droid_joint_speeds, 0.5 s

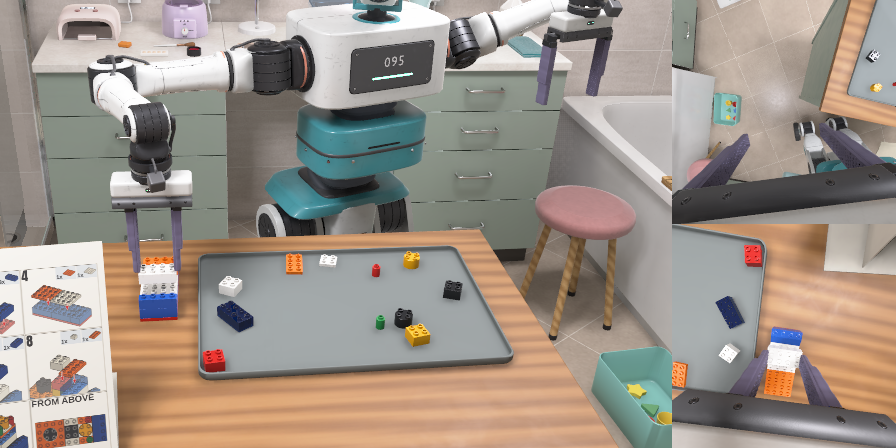R joints 96 99 -89 98 -90 96 19, 319 -578 89, 0 0 -100, -35 -94 0, 57. L joints 137 58 -103 107 -58 109 -129, 364 288 296, 0 0 -100, 0 -100 0, 128. Torso joints 343. Base. Camera 1511 -936 838, -75 45 -48, 49 87 5

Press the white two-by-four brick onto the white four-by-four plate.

[-0.03, 0.02, -0.03, 0.02, 0.00, -0.06, 0.00, 0.64, 0.00, 0.00, 0.00, 0.00, 0.00, 0.00, 0.00, 0.00, 0.000, 0.000, 0.000, 0.000]
